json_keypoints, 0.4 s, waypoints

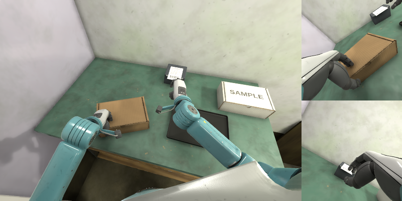R 513 -231 131, 62 -2 -79, 70 -44 56, 23, tips 16 28 123, 21 65 125, 4 67 125. L 414 80 91, 2 -6 -100, -100 8 -2, 55, tips 16 -20 124, 22 -86 126, 5 -94 125. Base. Head -15 52. Camera 112 -20 615, 60 -16 -79, -26 -97 0
{"right": {"points": [438.5, -228.9, 225.4, 497.4, -221.4, 119.0, 527.6, -240.4, 143.1], "thumb": [15.5, 28.3, 123.4], "index": [20.8, 65.2, 124.7], "middle": [4.1, 67.4, 124.7]}, "left": {"points": [411.5, 87.7, 211.0, 376.7, 83.4, 90.3, 451.0, 77.6, 92.2], "thumb": [15.5, -20.2, 123.6], "index": [21.6, -86.1, 126.0], "middle": [5.1, -93.6, 125.2]}, "base": [0.0, 0.0, 0.000], "head": [-0.260, 0.907]}

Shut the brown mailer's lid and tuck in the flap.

{"right": {"points": [455.5, -221.8, 194.2, 532.7, -240.0, 101.3, 554.2, -262.2, 134.7], "thumb": [14.7, 26.2, 124.3], "index": [20.8, 66.9, 125.5], "middle": [4.1, 67.1, 125.1]}, "left": {"points": [413.9, 85.9, 204.1, 377.2, 83.6, 84.4, 448.6, 78.2, 84.0], "thumb": [15.6, -20.0, 123.6], "index": [21.6, -83.3, 126.0], "middle": [4.1, -90.0, 125.2]}, "base": [0.0, 0.3, 0.001]}
